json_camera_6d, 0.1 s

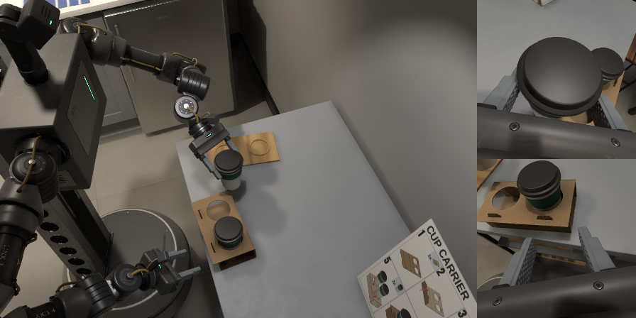R -133 275 1257, 67 -8 73, 62 59 -51, 55. L -28 23 1374, 60 80 1, -74 56 -37, 76. Camera 2081, -7 -61 -79
{"right": {"position": [-0.133, 0.275, 1.257], "rotation": [0.397, -0.800, -0.449, 0.623, 0.594, -0.509], "gripper": 0.055}, "left": {"position": [-0.028, 0.023, 1.374], "rotation": [0.296, -0.215, -0.931, -0.741, 0.563, -0.366], "gripper": 0.076}}

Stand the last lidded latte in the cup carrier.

{"right": {"position": [-0.133, 0.275, 1.257], "rotation": [0.397, -0.800, -0.449, 0.623, 0.594, -0.509], "gripper": 0.055}, "left": {"position": [-0.052, 0.057, 1.353], "rotation": [0.271, -0.201, -0.941, -0.781, 0.526, -0.337], "gripper": 0.072}}
